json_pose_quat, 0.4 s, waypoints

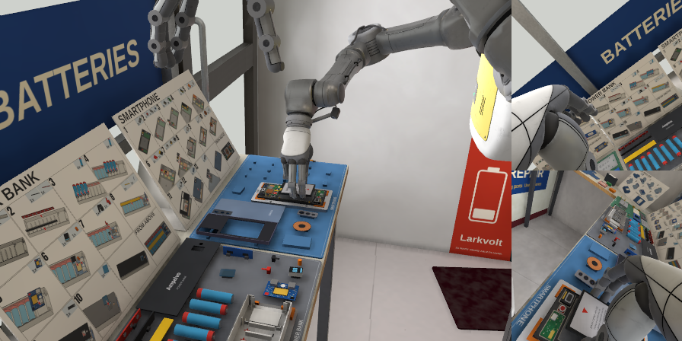R 488 -51 902, -7 -1 -100, 3 100 -1, 56, tips 13 14 134, 26 86 135, 7 87 135, -11 46 60. L 483 505 1346, 0 0 -100, -100 0 0, 104, tips 9 10 133, 25 -112 135, 6 -113 135, -11 -113 131. Base. Camera 299 1016 1464, 25 -87 -43, -96 -27 -1
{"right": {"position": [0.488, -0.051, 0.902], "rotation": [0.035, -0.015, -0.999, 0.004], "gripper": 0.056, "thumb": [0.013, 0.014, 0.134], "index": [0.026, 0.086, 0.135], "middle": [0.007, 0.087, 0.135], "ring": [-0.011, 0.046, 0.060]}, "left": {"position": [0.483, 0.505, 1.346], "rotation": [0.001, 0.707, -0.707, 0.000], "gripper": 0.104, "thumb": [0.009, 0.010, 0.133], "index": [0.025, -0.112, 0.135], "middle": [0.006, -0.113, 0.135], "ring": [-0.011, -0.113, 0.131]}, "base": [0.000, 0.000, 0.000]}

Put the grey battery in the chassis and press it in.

{"right": {"position": [0.490, -0.056, 0.899], "gripper": 0.041, "thumb": [0.014, 0.024, 0.133], "index": [0.026, 0.081, 0.135], "middle": [0.007, 0.083, 0.134]}, "left": {"position": [0.483, 0.506, 1.346]}}
